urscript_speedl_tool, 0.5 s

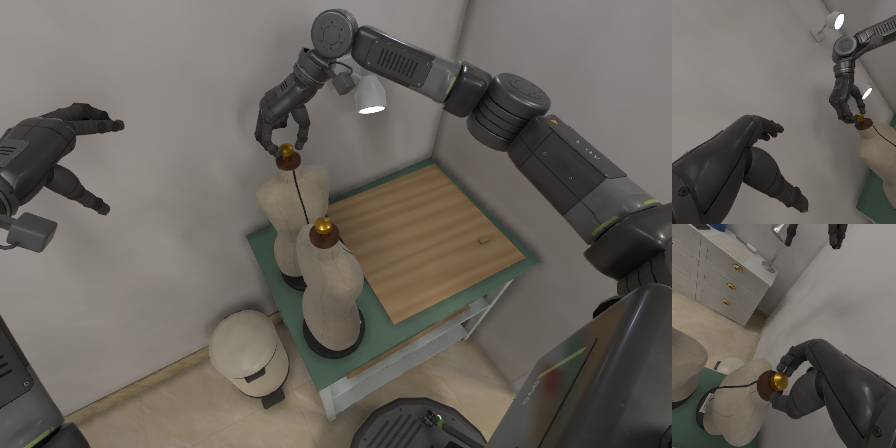R -112 454 540, -4 100 0, -95 -4 -30, 31, tips 15 24 124, 24 70 125, 6 70 125, -10 40 66, -21 39 59. L -326 324 354, 9 82 57, -13 57 -81, 96, tips 15 12 123, 21 -106 124, 4 -106 125, -13 -107 122, -28 -104 102. Base. Camera 1640, -3 80 60, 100 3 0

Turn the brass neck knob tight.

speedl(in_tool([-0.001, 0.004, 0.000, -0.01, 0.03, -0.76]), a=5) # right
rq_move(172) # right
set_thumb([0.000, 0.000, 0.000]) # right
set_index([0.000, 0.000, 0.000]) # right
set_middle([0.000, 0.000, 0.000]) # right
set_ring([0.000, 0.000, 0.000]) # right
set_little([0.000, 0.000, 0.000]) # right
speedl(in_tool([-0.001, 0.000, 0.000, 0.00, 0.00, 0.00]), a=5) # left
rq_move(0) # left
set_thumb([0.000, 0.000, 0.000]) # left
set_index([0.000, 0.000, 0.000]) # left
set_middle([0.000, 0.000, 0.000]) # left
set_ring([0.000, 0.000, 0.000]) # left
set_little([0.000, 0.000, 0.000]) # left
set_base([0.000, 0.000, 0.000])
